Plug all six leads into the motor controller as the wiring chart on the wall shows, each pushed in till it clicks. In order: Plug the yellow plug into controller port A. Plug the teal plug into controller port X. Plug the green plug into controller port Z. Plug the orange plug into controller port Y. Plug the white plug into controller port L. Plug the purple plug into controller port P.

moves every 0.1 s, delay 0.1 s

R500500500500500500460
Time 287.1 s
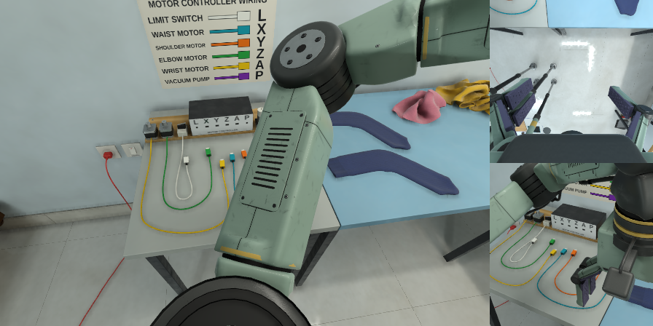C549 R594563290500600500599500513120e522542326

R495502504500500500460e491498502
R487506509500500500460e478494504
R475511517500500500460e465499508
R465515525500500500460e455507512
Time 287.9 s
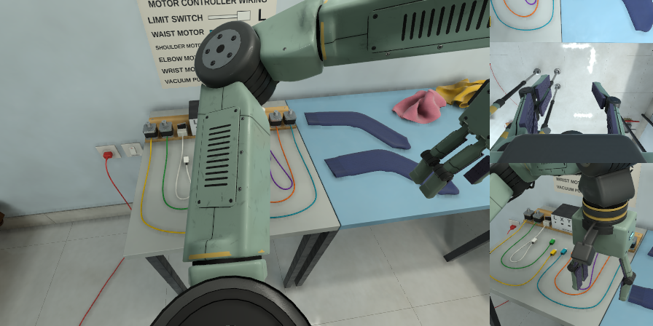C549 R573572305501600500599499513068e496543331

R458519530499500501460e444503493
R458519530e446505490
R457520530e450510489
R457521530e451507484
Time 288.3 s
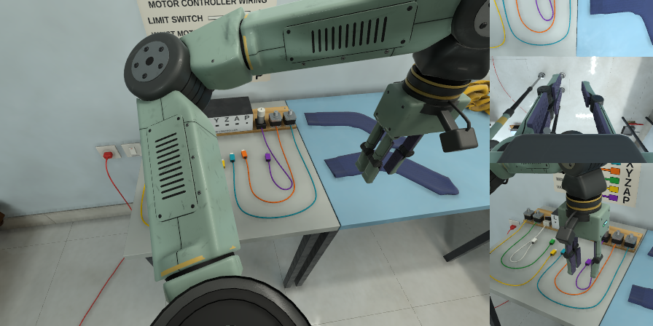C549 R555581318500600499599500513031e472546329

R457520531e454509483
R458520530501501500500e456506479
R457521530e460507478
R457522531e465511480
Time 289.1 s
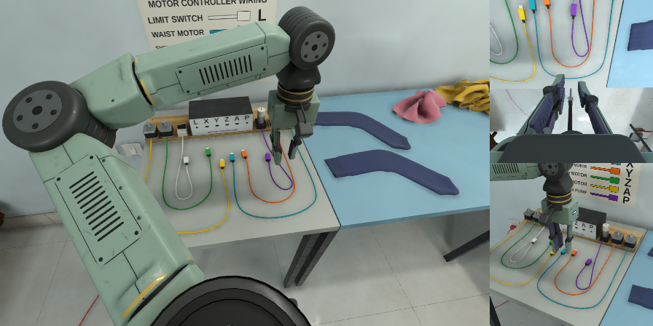C549 R519599344500600500599500512023e437554313

R459524530e482518487
R459525529
R460526528
R460528528
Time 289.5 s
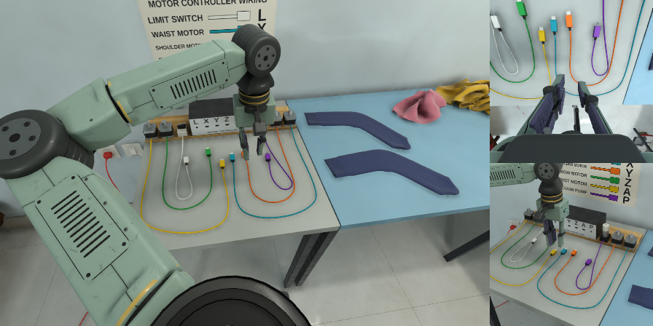C549 R502610357501600499599499512023e429561307

R463529527
R466529525
R472528521
R479526516
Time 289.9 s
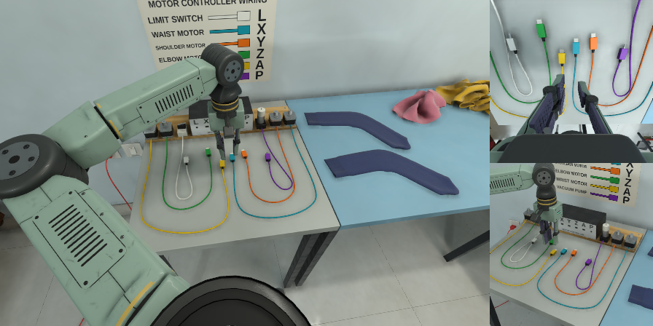C549 R486622368501600499599499512023e424568303

R487521510
R494515504
R498509501
R500504501
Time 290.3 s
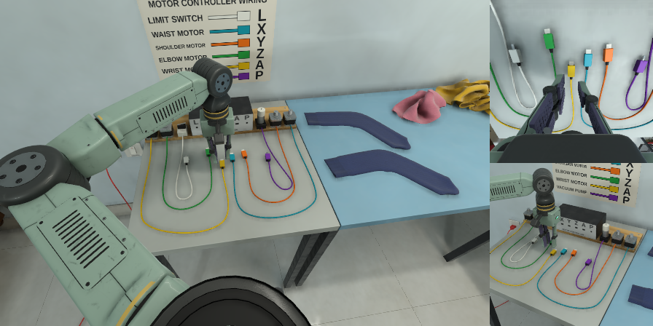C549 R481630372500600500599500512023e423573303

hold
hold
R500502500500501500500
R500513501
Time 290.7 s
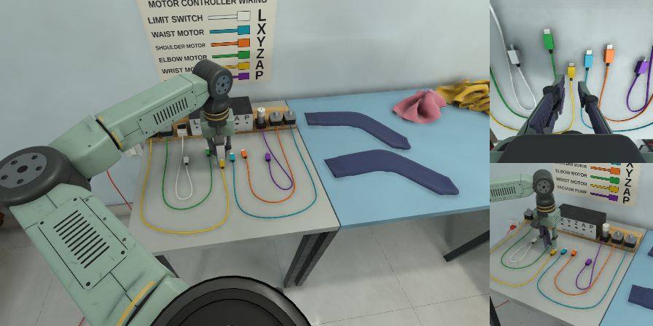C549 R481631372500600500599500512023e423574303

R500523502
R500522501
R500514500
R500509500
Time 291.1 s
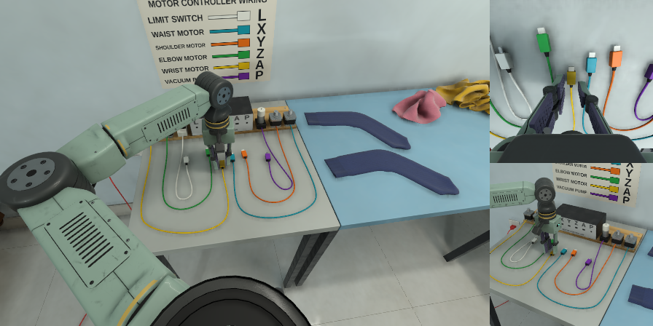C549 R481639372500600500599500511023e423577303

R500508500
R500506500
R500504500
hold
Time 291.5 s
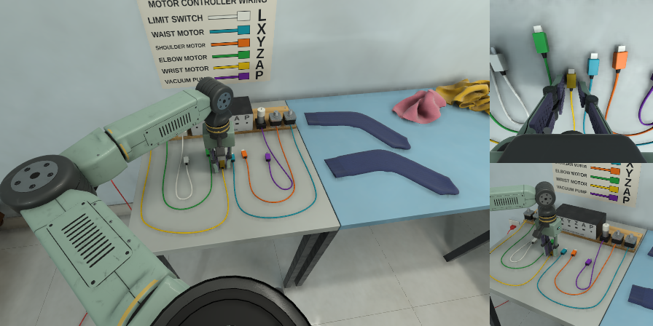C549 R481642373500600500599500511023e423579303

hold
R500500500500500500477
hold
hold
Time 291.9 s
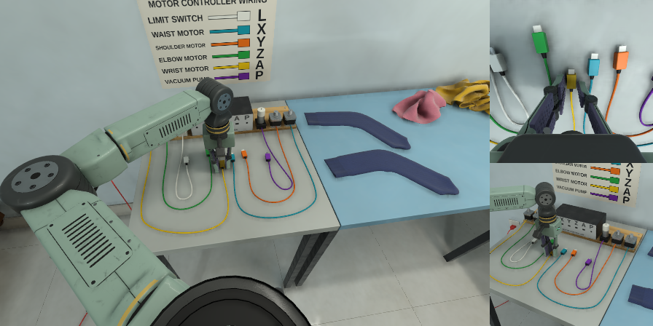C549 R481642373500600500599500511019e423579303

hold
hold
hold
hold
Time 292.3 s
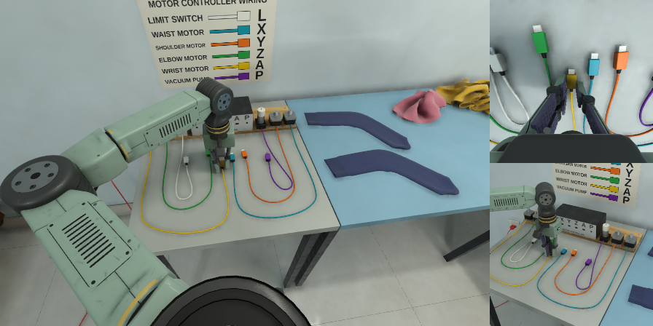C549 R481642373500600500599500511015e423579303

hold
R501494502
R504488506
R509483517
R514482528
R517484536500499501500
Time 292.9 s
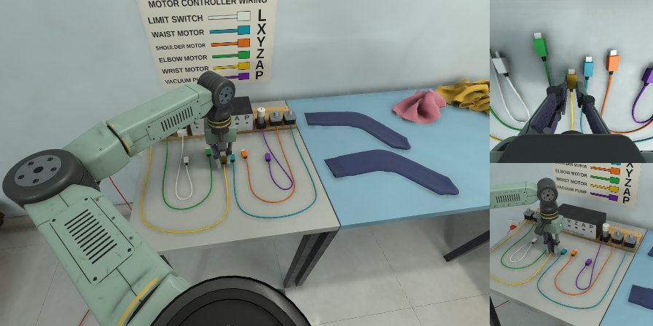C549 R483638376500600500599500511015e426577306

R519488540500498501500
R517492538
R514494535501499500500
R510497529
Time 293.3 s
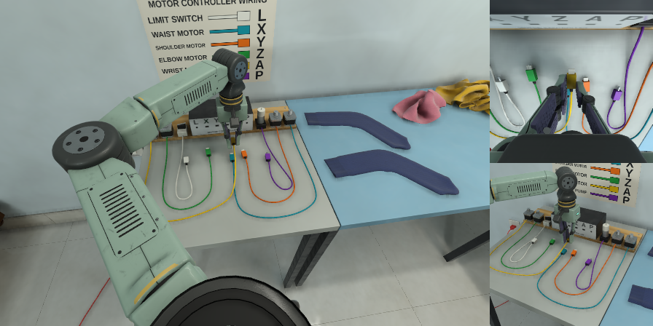C549 R491632392500600498599500513015e439574319

R507498523
R504499517
R501500511
hold
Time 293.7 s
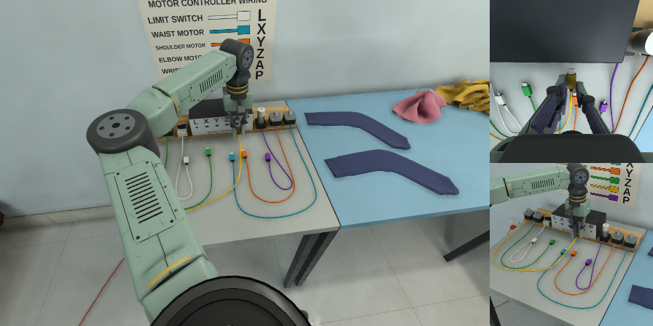C549 R494631402500600499599500514015e448573325

hold
R500500500
hold
hold
R500500503
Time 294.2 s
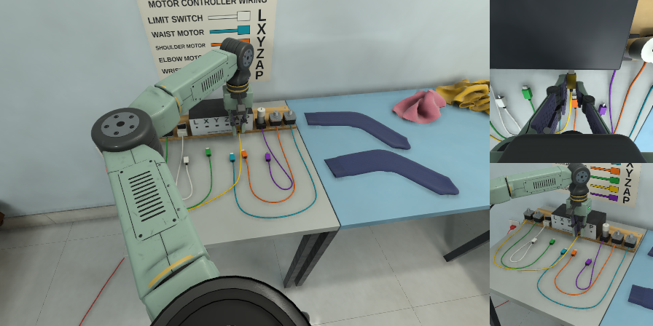C549 R494631403500600500599500514015e449573325

R499500505
R499500506
R499500505500499500500
R500500505
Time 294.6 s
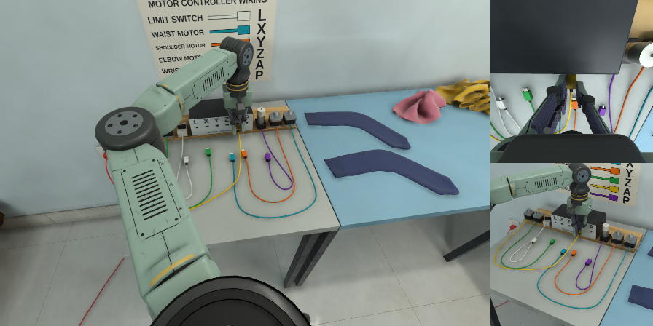C549 R494631405500600499599500514015e450573326

R499500506
R499500507
R499500508
R498500508
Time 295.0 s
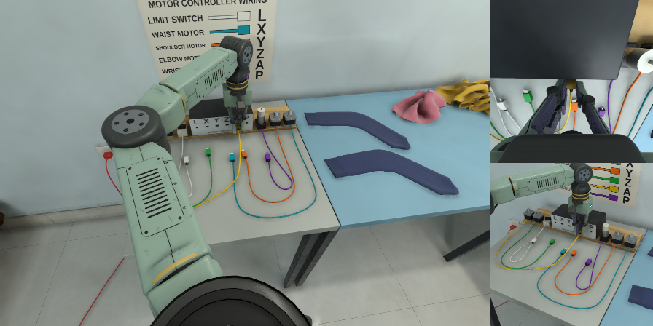C549 R494631407500600498599500514015e452573327

R499500507
R499500506
hold
hold
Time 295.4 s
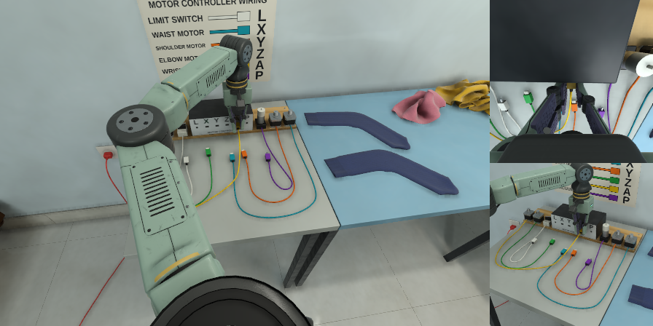C549 R493631408500600498599500514015e454573328

R499500503
R499500500
R500500499
R500500499
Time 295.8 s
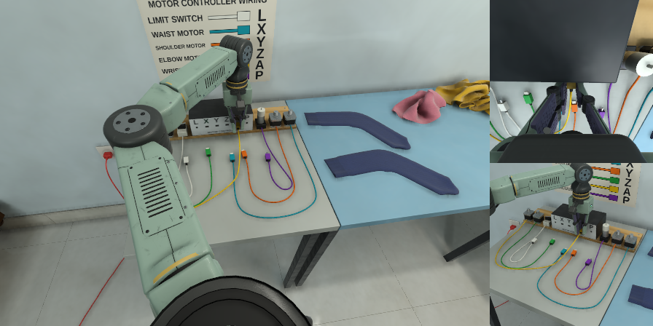C549 R493631407500600499599500514015e452573327

hold
hold
R500500499500500500515
R500500499500500500508
hold
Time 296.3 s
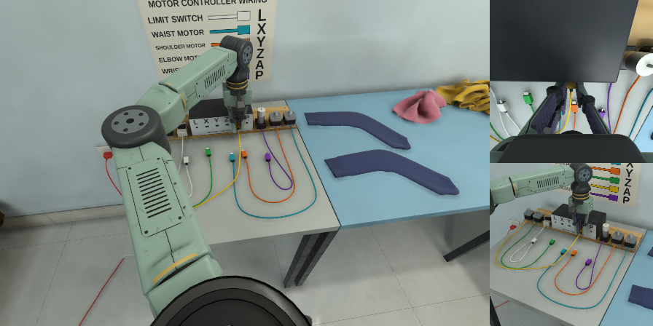C549 R494631407500600500599500514017e452573327

hold
hold
hold
R500492496
R499486489
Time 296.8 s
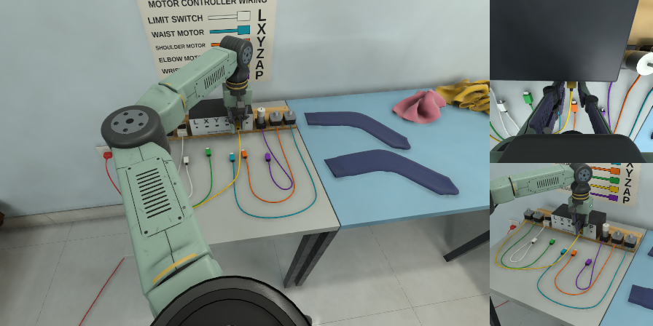C549 R493631407500600500599500514023e452573327

R495487474500501500500
R491494460
R488506456500501500500
R489516458e466512473
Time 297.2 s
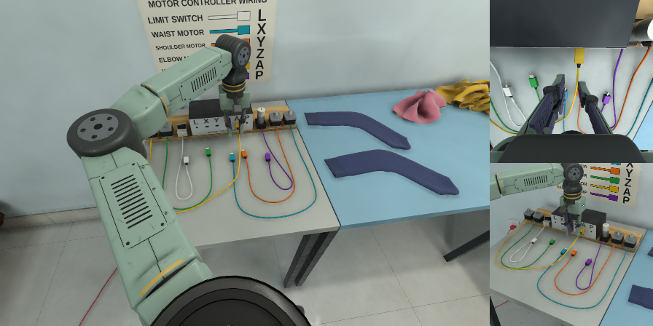C549 R491627394500600500599500513023e443571321

R492524470499501500500
R496526483
R498522493
R500515497
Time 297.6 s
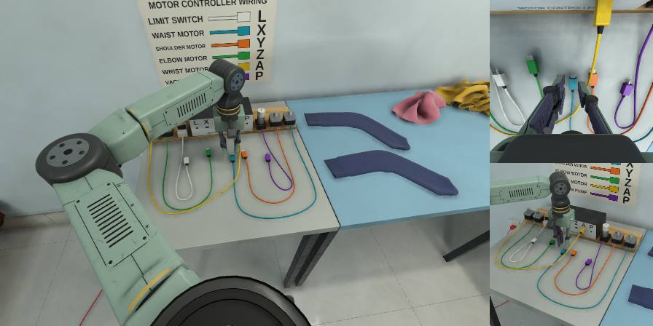C549 R488637383499600500599500512023e432576313

R502506500
R504502500
hold
hold
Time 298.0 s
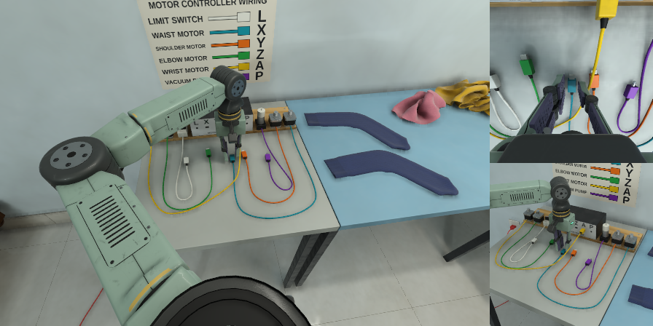C549 R489640383500600500599500512023e432578313

hold
R500503499
R501507497
R501507494
R501505492
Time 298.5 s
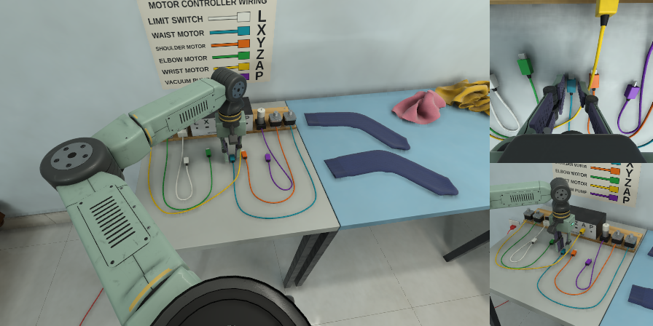C549 R489641383500600500599500512023e432579313

R500502493
R500501495
hold
hold
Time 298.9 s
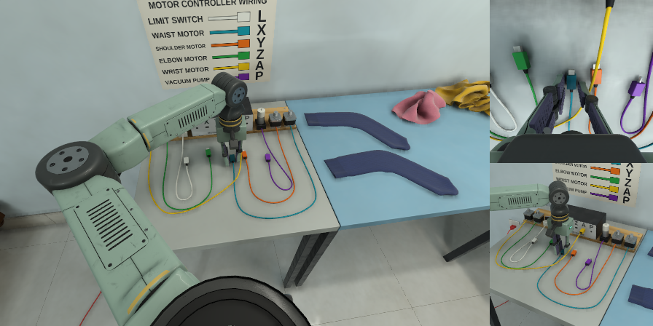C549 R489642380499600500599501512023e431580311

R500500500500500499477
hold
R500500500500500500500
R501500500
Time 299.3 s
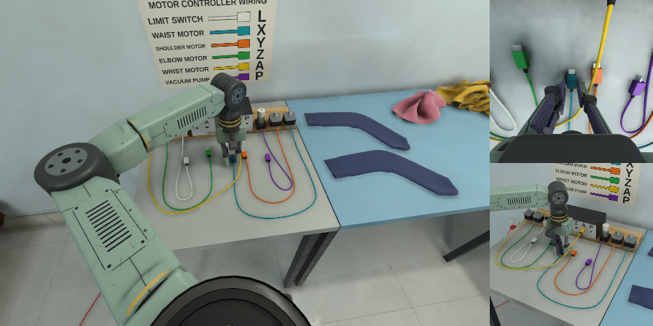C549 R489642380500600500599500512016e430580311

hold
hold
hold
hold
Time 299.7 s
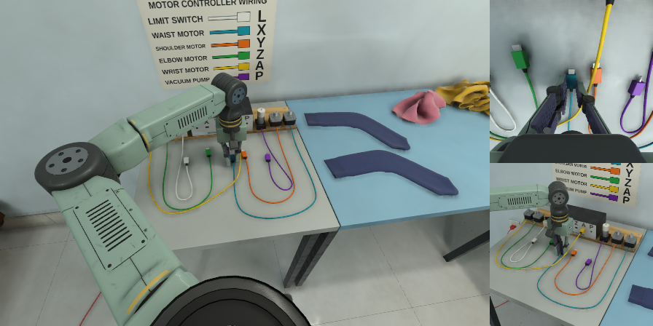C549 R489642380500600500599500512015e430580311

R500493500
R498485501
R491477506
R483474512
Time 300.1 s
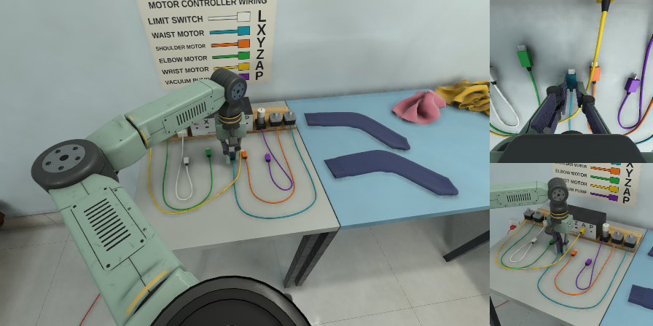C549 R489638380500600500599500512015e430578311

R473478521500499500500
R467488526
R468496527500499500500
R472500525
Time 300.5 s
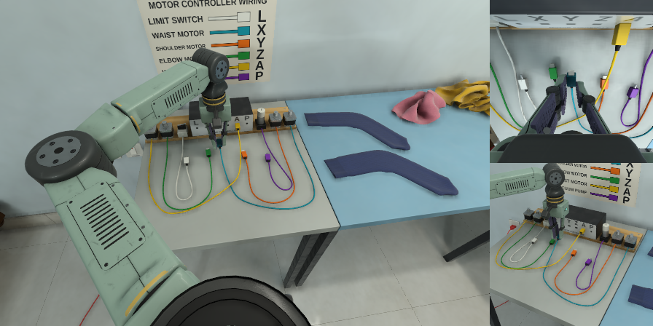C549 R477631389500600499599500513016e431574311

R478502521
R485503518
R491502514
R495501510
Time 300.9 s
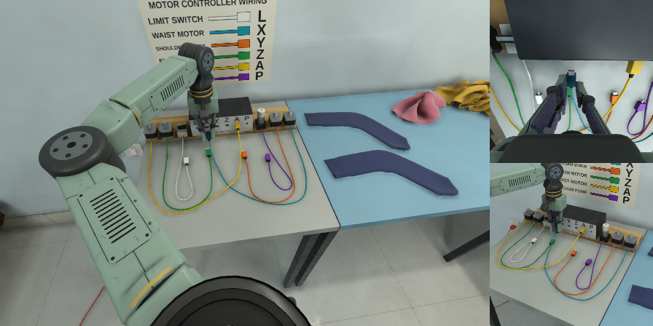C549 R469631398500600499599500514015e434574314

hold
R500500501
hold
hold
R504500499
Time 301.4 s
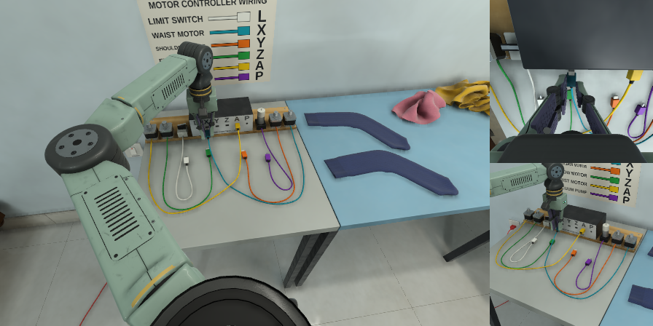C549 R468632400500600500599500514015e435574316

R508501497
R515502493
R519505490
R519510489
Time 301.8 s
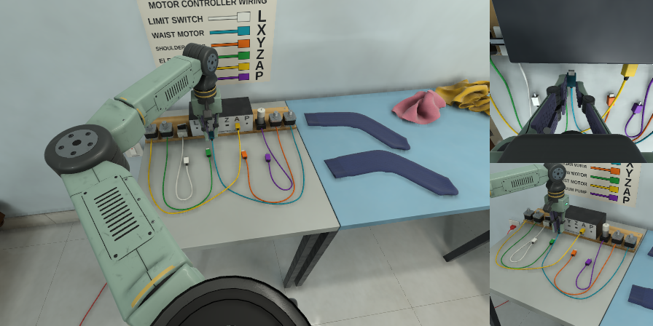C549 R472632398500600500599500514015e435574315

R515514490
R509515493
R505514496
R502511499
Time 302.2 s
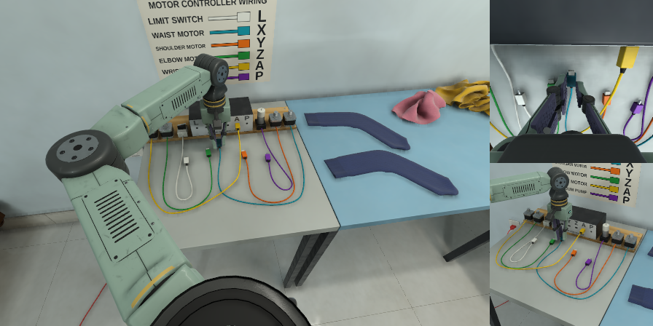C549 R478638394500600500599500514015e434576315

R501507500500501500514
R500504500500501500508
R500502500500500500500
hold
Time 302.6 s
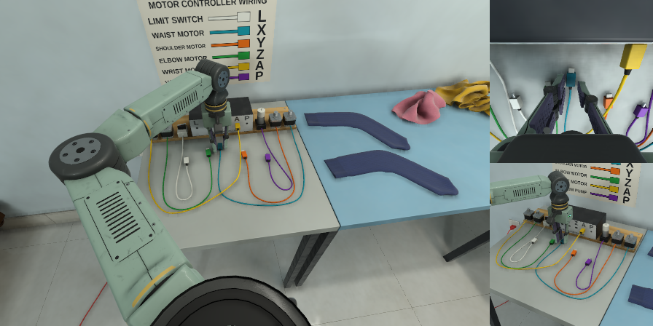C549 R478641394500600500599500513023e434578315

hold
hold
R500502499500503500500
R499504499500506500500
R499505499500505500500
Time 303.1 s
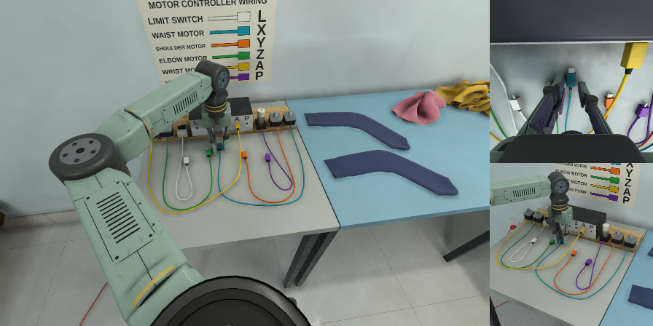C549 R478641394500600500599500510023e434578315

R500504500
hold
hold
R500500500500500500477
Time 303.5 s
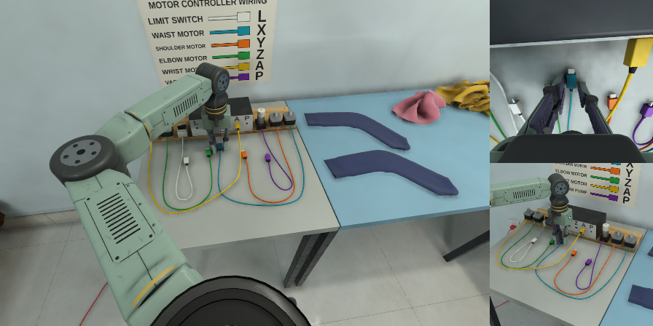C549 R478643394500600500600500507023e434579315

hold
hold
hold
hold
